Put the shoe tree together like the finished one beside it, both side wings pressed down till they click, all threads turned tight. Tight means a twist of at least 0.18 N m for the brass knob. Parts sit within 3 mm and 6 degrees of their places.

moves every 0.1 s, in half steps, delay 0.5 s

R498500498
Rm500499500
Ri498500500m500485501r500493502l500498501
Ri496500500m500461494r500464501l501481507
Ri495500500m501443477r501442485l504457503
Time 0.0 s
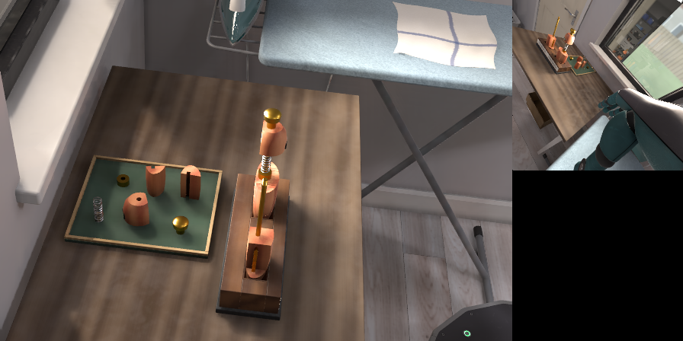C544 R599688592499600501404500472093t515490622i521603619m504605623r487605619l472601598e638643582

Rm502450466r503440464l509440482
Rm502471471r504463462l509453467
Rr503485473l507476471
Rm501497494l502494488
Rr500499494l502498494
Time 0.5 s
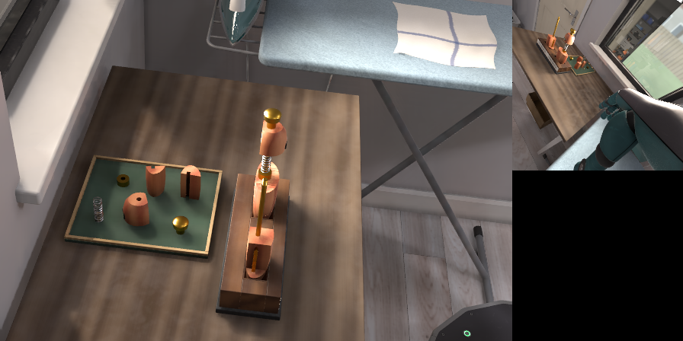C544 R599688592499600501404499472079t515490622i518603619m504565617r487569620l473581605e638643582

R491502491502498500500t500504500i499497501m500500499
R478508480502494500500t500508500i499494502
R459518467504490502500t500510500i500491503
R444526456506488504500t500510500i500490503
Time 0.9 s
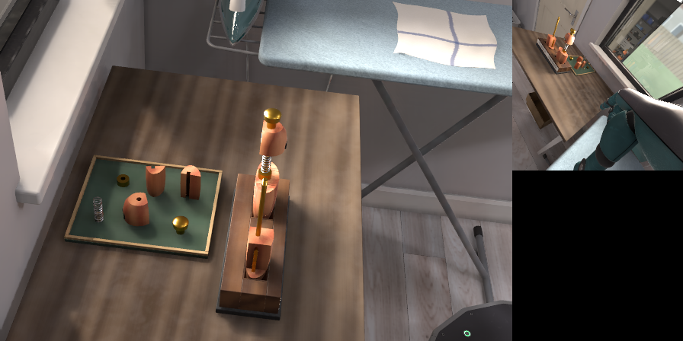C544 R599688592499600501404499472065t515490622i516603619m506537588r491532581l481533574e638643582

R431532443508484503500t500511500i500490502
R418536432510480505500t500511500i500490502
R412540425510478505500t500510500i500489501
R408544423511478507500t500507500i500494501
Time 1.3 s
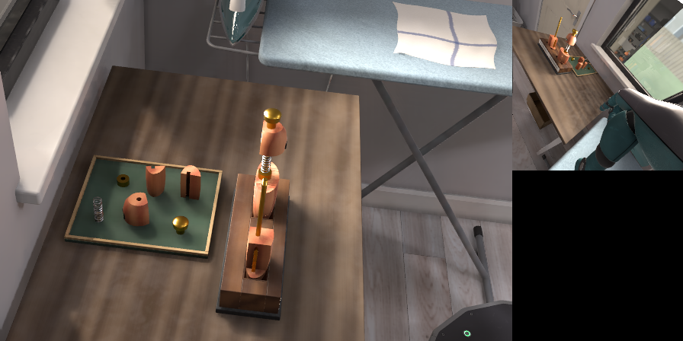C544 R595690588499600502405500468054t515497622i515597620m506536587r491532578l482532571e634645579

R408544423511476507500t500506500i500496500
R408542423511476507500t500504500i500496500
R408542423511478509500t500498500i500494500m500500499r500499499
R408544423509478509500t501512498i501480498m500498496r500499496l501500497
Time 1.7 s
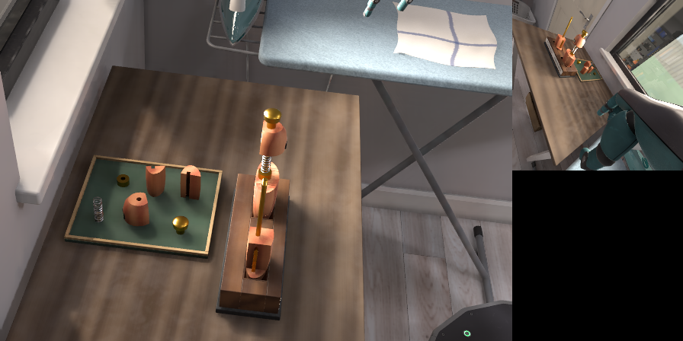C544 R578697575496600509410500455035t515510622i515584623m506536587r491532578l482532571e620651568

R408544423509476509500t500498500i499500500m499500500r500500499l501500500
R408544423509476509500t499500500m500500501r500500501
R408544425507478511500t499496500m500501502
R408544425507478511500i500504500
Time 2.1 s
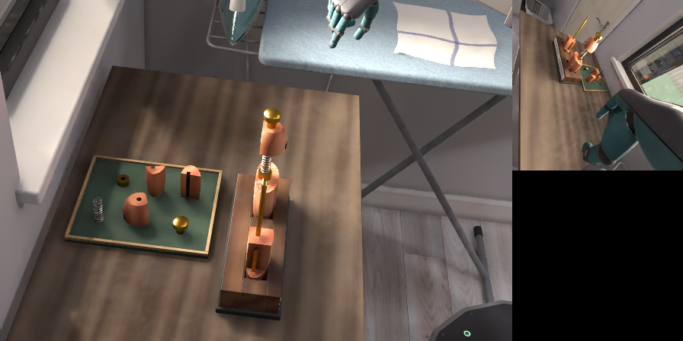C544 R559707560489598516419500441027t515516622i516578623m506536587r491532578l482532571e604659556

R408546425507476511500
R408544425507476511500
R408546425507476511500
R408546425507476511500
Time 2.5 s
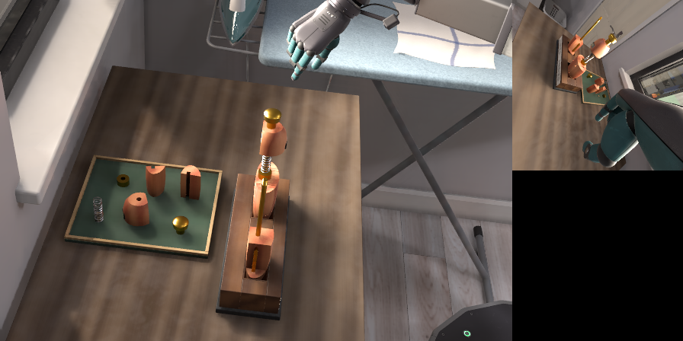C544 R536717542479596520432500427025t515517622i515577623m506536587r491531578l482532570e587667544

R410546427505478512500
R410546429505478512500
R419544436505480512500
R429536445503482510500
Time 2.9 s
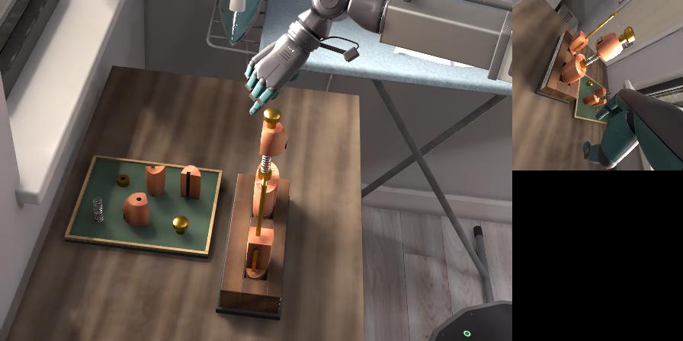C544 R519725528470593520444500417025t515517622i515578623m506536587r491531579l482532570e570676534

R447528458503486508500
R462522471502490506500
R476512482
R489504493
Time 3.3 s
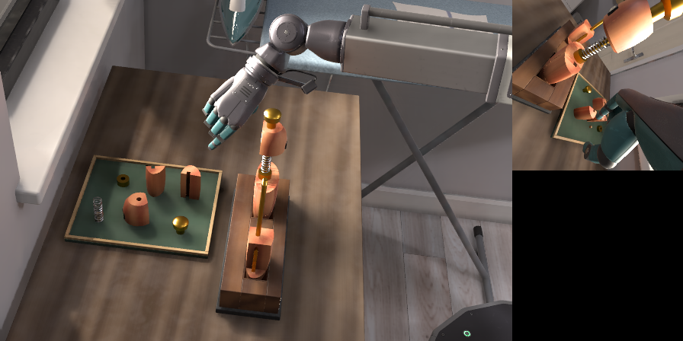C544 R500735514460590519457500410025t515517622i515578623m506536587r491531579l482532570e553686524

hold
hold
hold
R504514494500500502500t500502501
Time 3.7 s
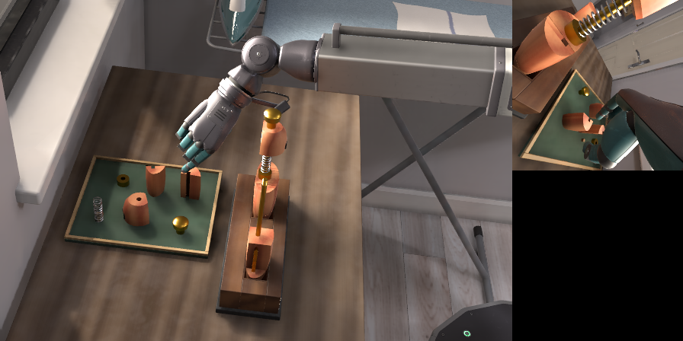C544 R491739507456588518464501407025t515517622i515578623m506536587r491531579l482532570e544691519

R507530487t500505501i500497500
R505536490t500505500
R502534496498500500500t500504500
R500520498t500500499i500497500r500500499
Rt501505499i501491499m500499499r500500498l500500499
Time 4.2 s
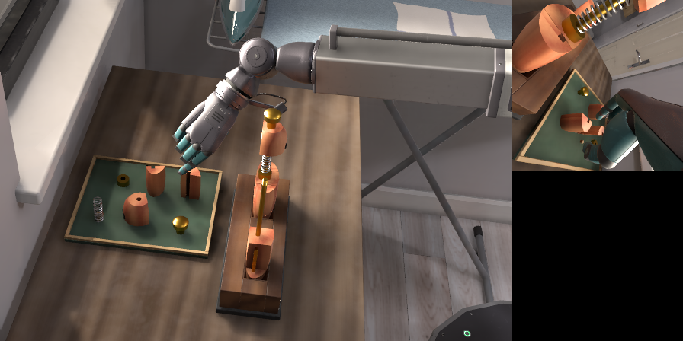C544 R491740507455588517464500407025t515517622i515578623m506536587r491531579l482532570e545692519

Rt500501500i500498500m500499500r500500499l500501500
Rm500500501
R498500500i499502500m500501501
Rt500503500i500496500
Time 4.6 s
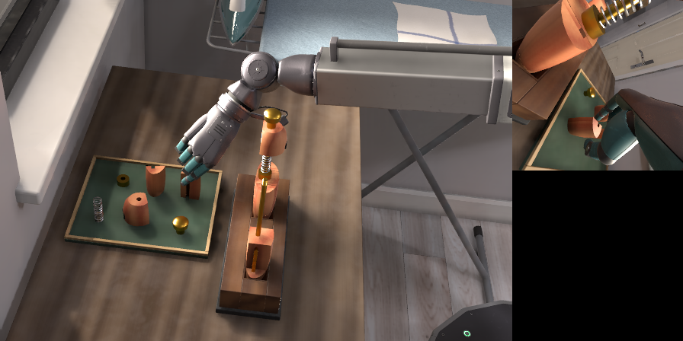C544 R492747505455588517464499407019t515522622i515575623m506536587r491531579l482532570e546698518

Rt500505500i500495500l501500501
Rt500505500i500495500
Rt500504500i500494499
Rt500504500i500495499
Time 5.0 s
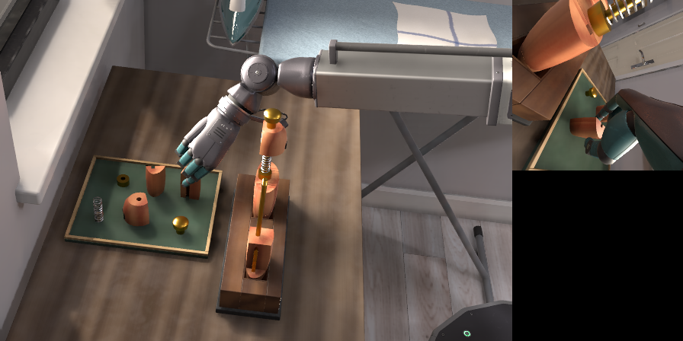C544 R492747505455588517464499407016t515523622i515572623m506536587r491531578l481532570e545698518

Rt500500499i499500500
Rt500505498i500497499m500499498r500500499l501500499
Rt501510497i501491499m500498496r500499496l501499496
Ri502490498m500498496l502499496
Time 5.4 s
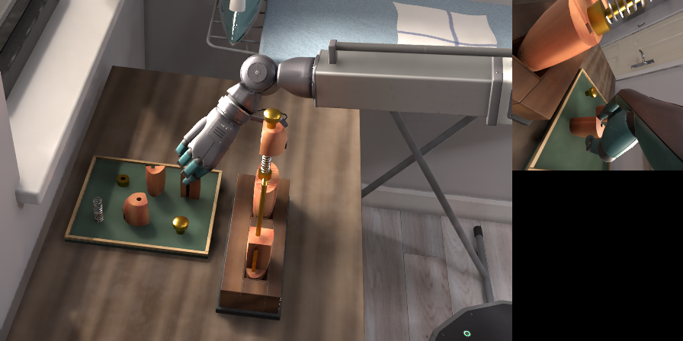C544 R492747505455588517464499407009t515528622i515566623m506537587r491531578l482532570e545698518

Rm500498496r500499496l502499496
Rm500498496r500499496l502500496
Rt501510497i501491498m500498496r500499496l501499496
Rm500499496r500499496l501499496
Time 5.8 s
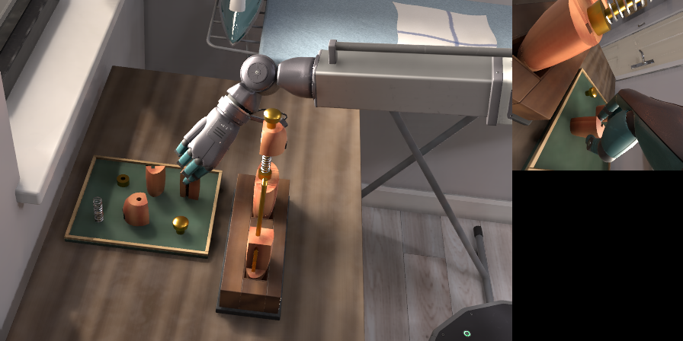C544 R492747505455588517464499407006t515529621i515565622m506536586r491531577l482532569e545698518

Rm500499496r500499496l500499496
R500498500m501499496r500499496
R500482500m501499496r500499496
R500464502500498500500m500499496r500500496l501501498
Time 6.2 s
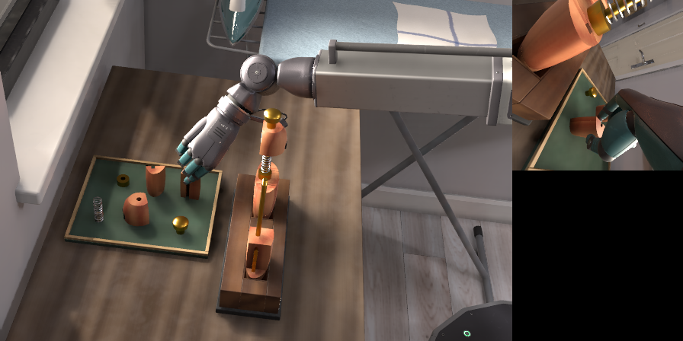C544 R492747505455588517464499407005t515529622i516564622m506533580r492530573l484531563e545698518

R503456508500490498500
R503458518500482498500m500500497r500500496l500501499
R506474528500474498500
R509494533500468496500
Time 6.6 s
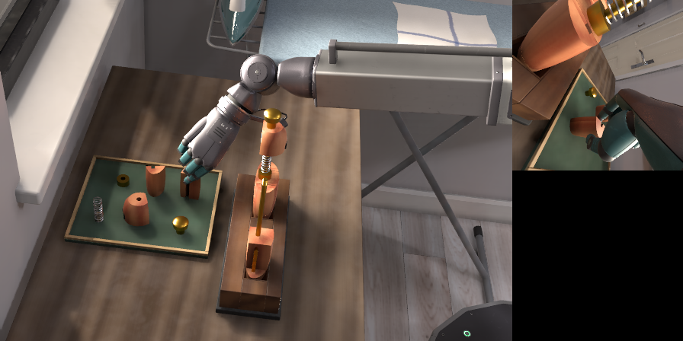C544 R492746505455588517464499407004t515529621i516564622m507532576r492529568l483530559e546697518

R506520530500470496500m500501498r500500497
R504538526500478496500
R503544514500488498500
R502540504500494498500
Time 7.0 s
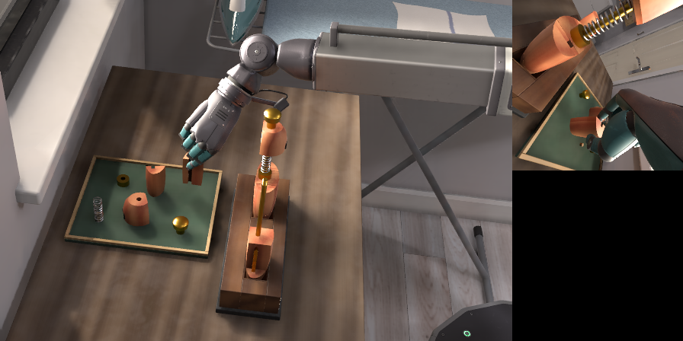C544 R493738508454588512476500403004t515529621i516564622m507532572r492529565l483531557e544690524

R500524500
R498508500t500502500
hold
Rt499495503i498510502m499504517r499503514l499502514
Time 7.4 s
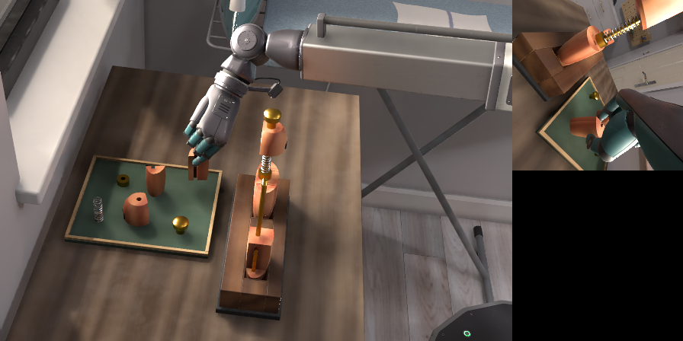C544 R495745513454589504493500400000t516534620i516559621m507533570r492528564l483531556e540695532

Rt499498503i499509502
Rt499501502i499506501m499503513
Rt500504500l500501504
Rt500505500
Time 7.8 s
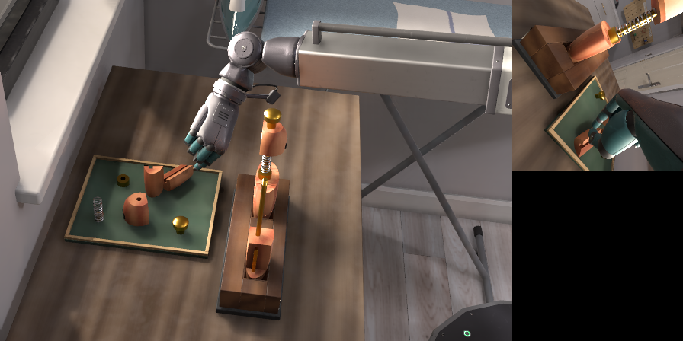C544 R494747513455589503493500400000t516538619i517556621m507533570r492528564l483531556e539697532

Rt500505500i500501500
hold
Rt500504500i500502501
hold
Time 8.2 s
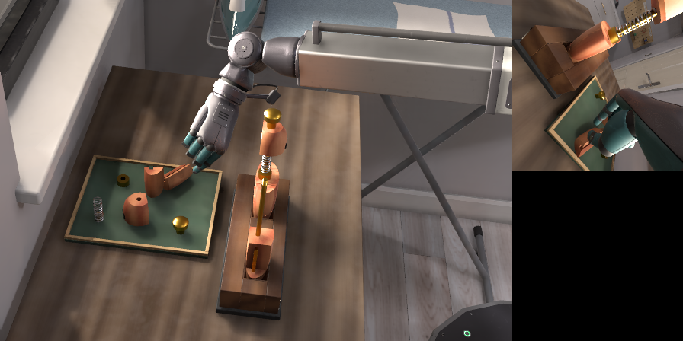C544 R494747513455589503493500400000t515538622i516564622m506536587r491531578l482533570e539697532

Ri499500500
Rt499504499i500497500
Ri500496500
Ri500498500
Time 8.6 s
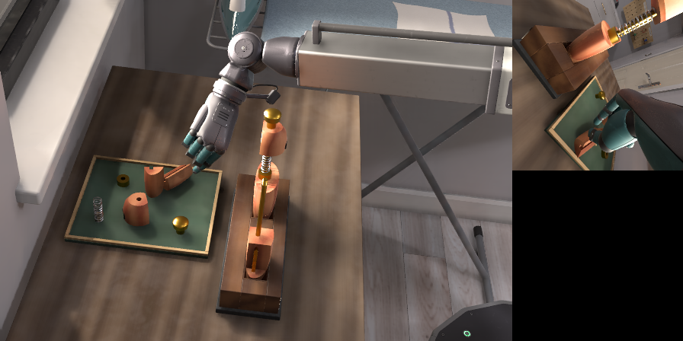C544 R494747513455589503493500400000t516540623i516565623m506537588r491532578l482533570e539697532

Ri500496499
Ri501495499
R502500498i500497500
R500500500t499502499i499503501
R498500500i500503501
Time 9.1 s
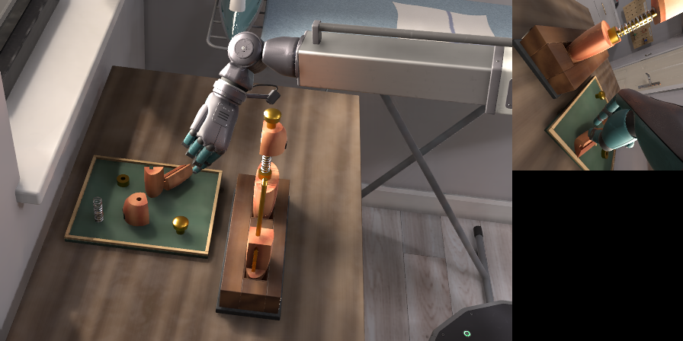C544 R494747513455589503493500400000t516541623i516562622m506537588r491532578l482533570e539697532

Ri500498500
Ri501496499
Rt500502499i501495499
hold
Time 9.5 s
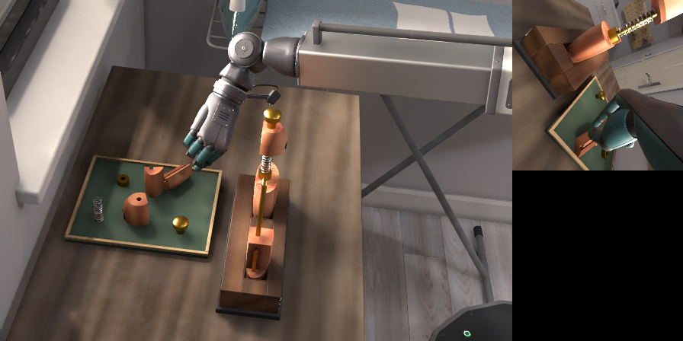C544 R495747513455589503493500400000t516540623i516561622m506537588r491532578l482533570e539697532

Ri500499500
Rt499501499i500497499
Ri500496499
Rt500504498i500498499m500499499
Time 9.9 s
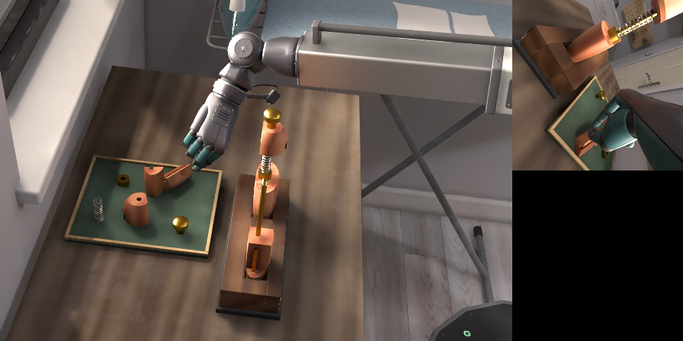C544 R494747513455589503493500400000t516540623i517557621m506537587r491532578l482533570e539697532

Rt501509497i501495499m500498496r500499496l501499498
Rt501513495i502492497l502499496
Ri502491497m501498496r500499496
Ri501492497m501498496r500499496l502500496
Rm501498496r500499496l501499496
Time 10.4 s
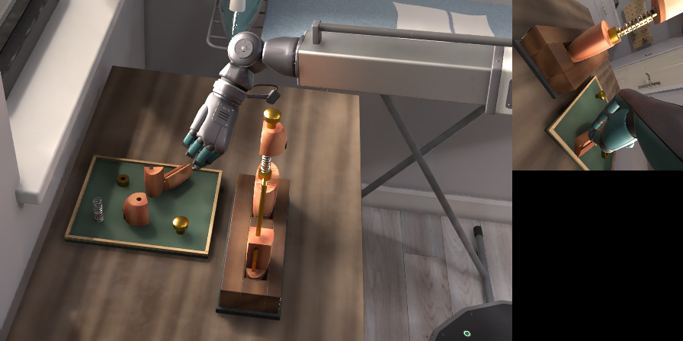C544 R494747513455589503493500400000t516540622i517554620m506537587r491532578l482533570e539697532

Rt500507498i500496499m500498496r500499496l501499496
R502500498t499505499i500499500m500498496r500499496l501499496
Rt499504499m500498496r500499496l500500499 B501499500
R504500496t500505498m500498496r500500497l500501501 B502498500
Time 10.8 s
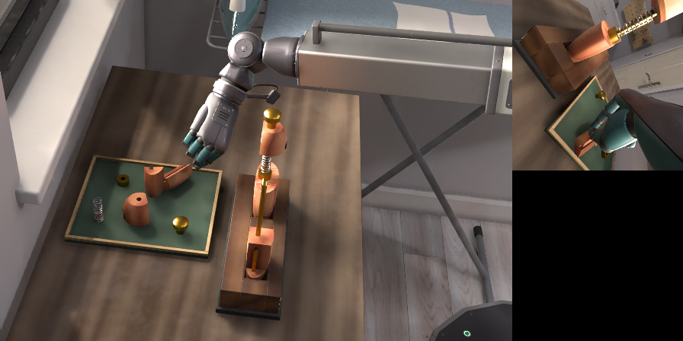C544 R494747513455589503493500400000t516542622i518552620m506536585r491530574l483531565e539697532

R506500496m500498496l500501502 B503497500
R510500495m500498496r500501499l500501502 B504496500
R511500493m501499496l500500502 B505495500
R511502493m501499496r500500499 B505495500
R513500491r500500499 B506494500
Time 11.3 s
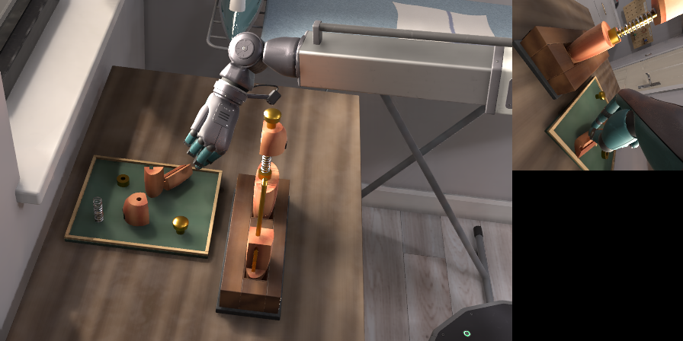C544 R495747513455589503493500400000t516541622i517553620m506536583r492529570l483530561e539697532

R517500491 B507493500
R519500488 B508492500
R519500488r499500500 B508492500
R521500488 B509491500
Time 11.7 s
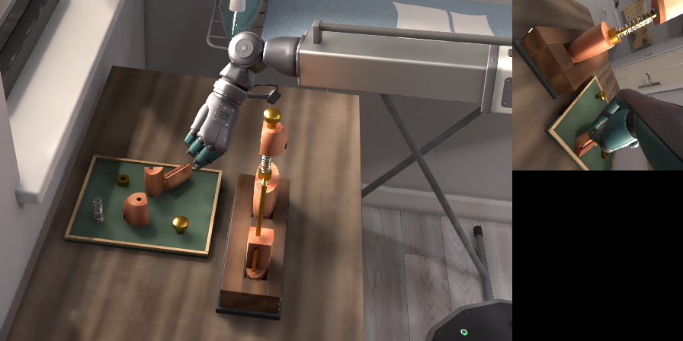C544 R495747513455589503493500400000t516542622i517553620m507535581r492530570l482531562e539697532

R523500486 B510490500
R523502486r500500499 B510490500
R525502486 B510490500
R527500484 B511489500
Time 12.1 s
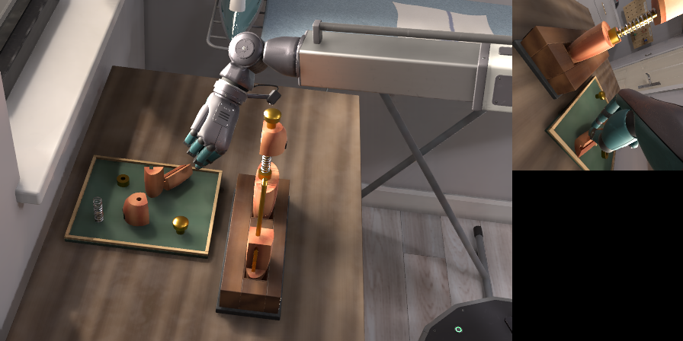C544 R495747513455589503493500400000t516542622i517553620m507535580r492530570l482531562e540697532

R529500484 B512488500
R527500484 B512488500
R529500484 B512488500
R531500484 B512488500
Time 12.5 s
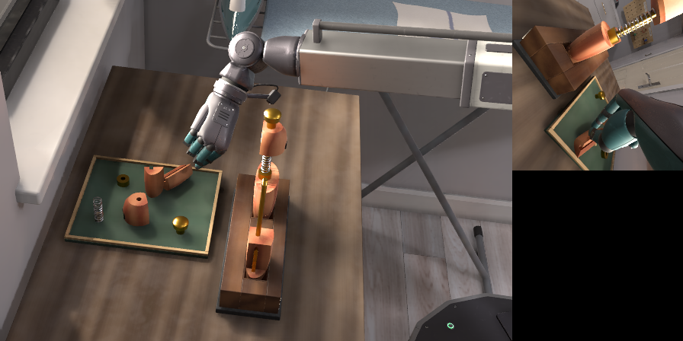C544 R495747513455589503493500400000t516542622i517553620m507535580r491530570l482531563e540697532

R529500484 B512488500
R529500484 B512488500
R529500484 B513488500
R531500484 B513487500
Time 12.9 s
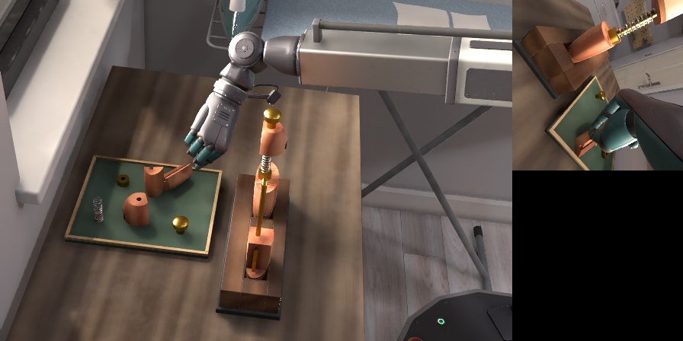C544 R495747513455589503493500400000t516542622i517553620m507535580r492530570l482531563e539697532

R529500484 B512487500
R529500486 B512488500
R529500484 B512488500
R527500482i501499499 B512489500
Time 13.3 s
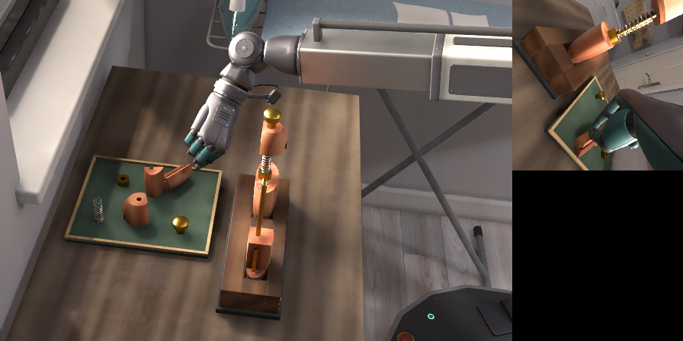C544 R495747513455589503493500400000t516542622i517553620m507535580r492530570l482531563e540697533

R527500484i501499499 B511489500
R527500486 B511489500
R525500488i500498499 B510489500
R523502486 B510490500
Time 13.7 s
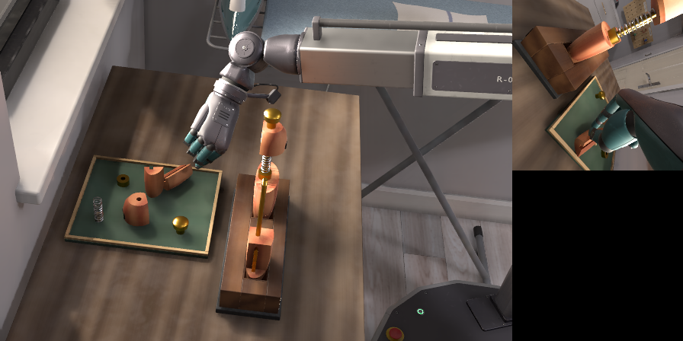C544 R495747514455589503493500400000t516542622i517553620m507535580r492530570l482531563e540696533

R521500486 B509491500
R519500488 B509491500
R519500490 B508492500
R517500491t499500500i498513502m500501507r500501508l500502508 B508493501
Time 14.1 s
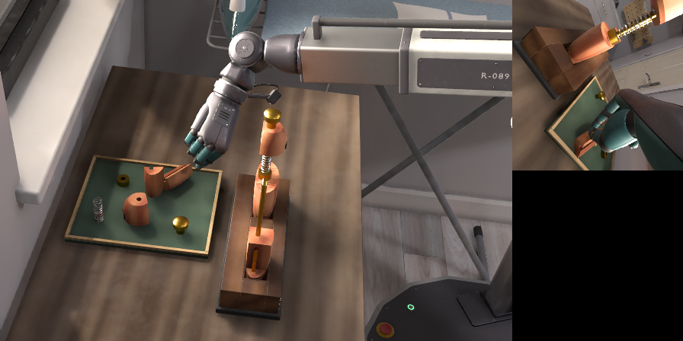C544 R495747513455589503493500400000t516542622i518554621m507535580r492530570l482531563e540696533

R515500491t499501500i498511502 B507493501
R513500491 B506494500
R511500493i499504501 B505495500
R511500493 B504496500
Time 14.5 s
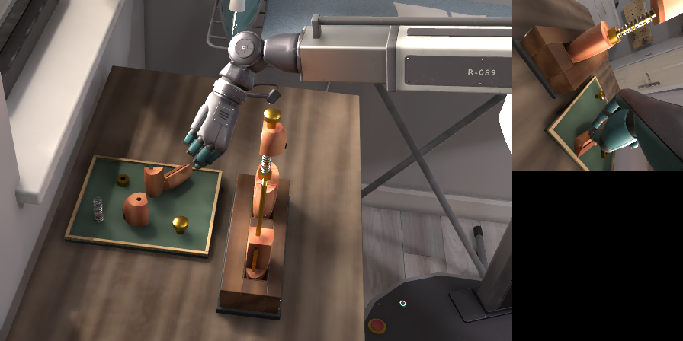C544 R494747514455589503493500400000t516542622i518554620m507535580r492530570l482531563e539696534

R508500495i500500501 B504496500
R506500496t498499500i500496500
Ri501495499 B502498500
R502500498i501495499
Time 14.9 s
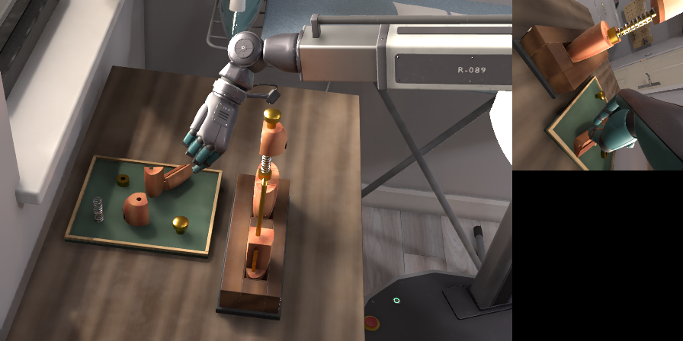C544 R494747513455589503493500400000t516541622i516565622m507535583r492531578l482532570e539696534

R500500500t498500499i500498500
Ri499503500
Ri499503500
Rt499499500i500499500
